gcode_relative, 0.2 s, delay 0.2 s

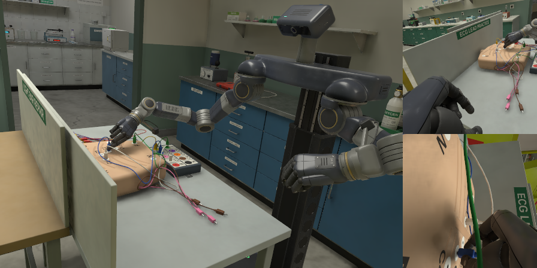R 597 -401 106, 72 -19 -66, 38 91 15, 0, tips 13 37 123, 16 59 126, 7 45 63, -10 44 55, -22 42 51. L 415 325 259, -18 -50 -85, -75 63 -21, 11, tips 15 -28 125, 15 -65 126, 7 -43 74, -10 -41 66, -21 -39 60. Base. Camera 1004 720 590, -57 -75 -33, -81 57 10

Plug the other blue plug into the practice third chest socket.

T1 G91 G1 X0.0 Y-0.2 Z0.0 A0.3 B-0.1 C-0.2 S0.0
T2 G91 G1 X0.0 Y0.0 Z0.0 A0.0 B0.0 C0.0 S11.2
